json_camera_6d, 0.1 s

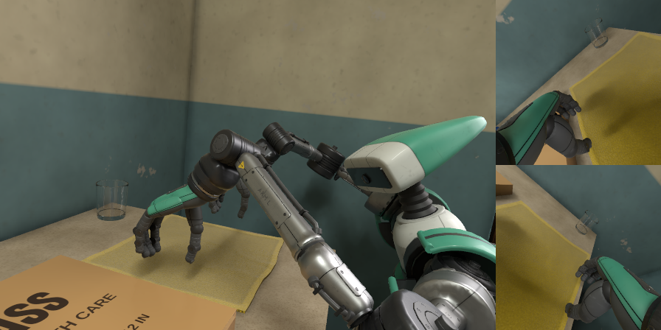R -51 114 839, -10 98 17, -95 -15 28, 54, tips 15 12 124, 21 81 125, 4 81 125, -12 82 122, -28 83 109. L -134 152 588, -11 98 17, 95 15 -29, 54, tips 15 -12 124, 21 -81 125, 4 -82 125, -12 -82 122, -28 -84 109. Camera 1165, 10 -98 -17
{"right": {"position": [-0.051, 0.114, 0.839], "rotation": [-0.298, 0.137, -0.945, -0.949, -0.150, 0.277], "gripper": 0.054, "thumb": [0.015, 0.012, 0.124], "index": [0.021, 0.081, 0.125], "middle": [0.004, 0.081, 0.125], "ring": [-0.012, 0.082, 0.122], "little": [-0.028, 0.083, 0.109]}, "left": {"position": [-0.134, 0.152, 0.588], "rotation": [0.305, -0.125, 0.944, 0.946, 0.153, -0.286], "gripper": 0.054, "thumb": [0.015, -0.012, 0.124], "index": [0.021, -0.081, 0.125], "middle": [0.004, -0.082, 0.125], "ring": [-0.012, -0.082, 0.122], "little": [-0.028, -0.084, 0.109]}}

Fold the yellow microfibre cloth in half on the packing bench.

{"right": {"position": [-0.070, 0.138, 0.849], "rotation": [-0.298, 0.136, -0.945, -0.949, -0.152, 0.277], "gripper": 0.054, "thumb": [0.015, 0.012, 0.124], "index": [0.021, 0.082, 0.126], "middle": [0.004, 0.081, 0.125], "ring": [-0.012, 0.083, 0.122], "little": [-0.028, 0.083, 0.109]}, "left": {"position": [-0.150, 0.173, 0.597], "rotation": [0.310, -0.123, 0.943, 0.944, 0.158, -0.290], "gripper": 0.055, "thumb": [0.015, -0.012, 0.124], "index": [0.021, -0.082, 0.126], "middle": [0.004, -0.082, 0.125], "ring": [-0.012, -0.082, 0.122], "little": [-0.027, -0.084, 0.109]}}
